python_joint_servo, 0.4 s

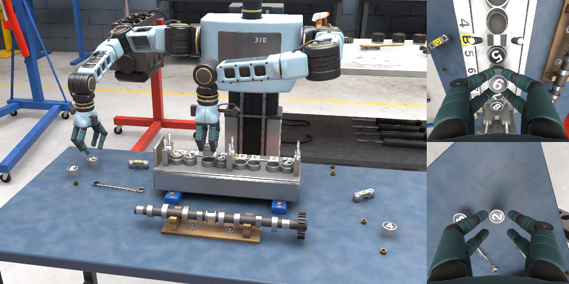R joints 99 124 -116 119 76 -76 -152, 235 -518 871, 0 0 -100, -86 50 0, 32, tips 19 -24 131, 19 24 131, -19 24 131, -19 -25 131. L joints 94 1 -98 98 -87 81 96, 339 -93 954, 0 -1 -100, 100 0 0, 10, tips 19 13 130, 19 -13 130, -19 -12 129, -19 13 130. Torso joints 717. Base. Camera 1534 145 1516, -90 -17 -41, -18 98 -1
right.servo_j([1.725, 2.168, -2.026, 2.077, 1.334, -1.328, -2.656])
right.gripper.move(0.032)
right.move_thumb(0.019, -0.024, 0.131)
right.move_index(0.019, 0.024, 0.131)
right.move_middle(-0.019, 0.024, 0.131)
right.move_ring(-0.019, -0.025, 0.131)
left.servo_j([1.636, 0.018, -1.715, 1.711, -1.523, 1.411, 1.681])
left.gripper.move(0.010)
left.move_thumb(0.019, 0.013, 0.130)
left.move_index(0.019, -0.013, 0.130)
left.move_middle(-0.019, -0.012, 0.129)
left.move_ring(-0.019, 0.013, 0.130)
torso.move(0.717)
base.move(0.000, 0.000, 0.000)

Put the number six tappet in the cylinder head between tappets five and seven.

right.servo_j([1.718, 2.127, -2.098, 2.048, 1.310, -1.253, -2.632])
right.move_thumb(0.018, -0.025, 0.131)
right.move_index(0.019, 0.025, 0.131)
right.move_middle(-0.019, 0.025, 0.131)
left.servo_j([1.617, 0.012, -1.738, 1.712, -1.547, 1.389, 1.690])
left.gripper.move(0.000)
left.move_thumb(0.018, 0.001, 0.125)
left.move_index(0.021, 0.009, 0.119)
left.move_middle(-0.017, 0.008, 0.119)
left.move_ring(-0.017, -0.010, 0.118)
